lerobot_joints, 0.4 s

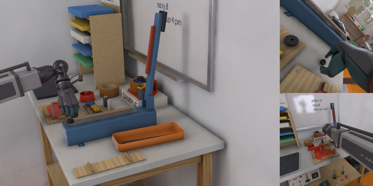R joints 16 98 65 -37 -101 91, 536 -260 807, 0 0 -100, -41 -91 0, 16, tips 15 23 122, 15 72 123, 7 36 87, -8 31 78, -18 32 70. Torso joints 434. Base. Camera -313 -1432 1444, 69 63 -35, 66 -75 -4
{"j1.pos": 16.4, "j2.pos": 97.7, "j3.pos": 65.2, "j4.pos": -37.3, "j5.pos": -100.7, "j6.pos": 91.4, "grip.pos": 17, "thumb_x.pos": 14.8, "thumb_y.pos": 22.9, "thumb_z.pos": 122.0, "index_x.pos": 15.2, "index_y.pos": 71.8, "index_z.pos": 123.2, "middle_x.pos": 6.5, "middle_y.pos": 36.1, "middle_z.pos": 87.0, "ring_x.pos": -8.4, "ring_y.pos": 31.0, "ring_z.pos": 77.9, "little_x.pos": -18.4, "little_y.pos": 32.4, "little_z.pos": 70.3, "t1.pos": 434.4, "forward.pos": 0.0, "left.pos": 0.0, "turn_left.pos": 0.0}

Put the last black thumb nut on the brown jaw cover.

{"j1.pos": 16.4, "j2.pos": 96.7, "j3.pos": 63.2, "j4.pos": -37.2, "j5.pos": -99.9, "j6.pos": 92.1, "grip.pos": 18, "thumb_x.pos": 14.4, "thumb_y.pos": 23.1, "thumb_z.pos": 122.1, "index_x.pos": 15.1, "index_y.pos": 71.7, "index_z.pos": 123.2, "middle_x.pos": 6.5, "middle_y.pos": 36.0, "middle_z.pos": 87.0, "ring_x.pos": -8.4, "ring_y.pos": 30.9, "ring_z.pos": 77.5, "little_x.pos": -18.0, "little_y.pos": 32.0, "little_z.pos": 70.5, "t1.pos": 434.5, "forward.pos": 0.0, "left.pos": -0.1, "turn_left.pos": 0.0}
